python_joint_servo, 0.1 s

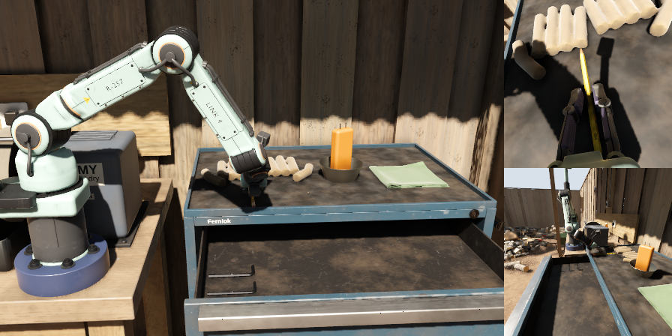R joints 102 56 11 103 -48 20 103, 174 -380 977, 81 0 -59, 0 -100 0, 15. Camera -802 -338 1371, 94 -4 -33, -5 -100 -1
arm.servo_j([1.789, 0.974, 0.192, 1.792, -0.845, 0.357, 1.791])
arm.gripper.move(0.015)

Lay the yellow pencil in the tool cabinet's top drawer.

arm.gripper.move(0.000)
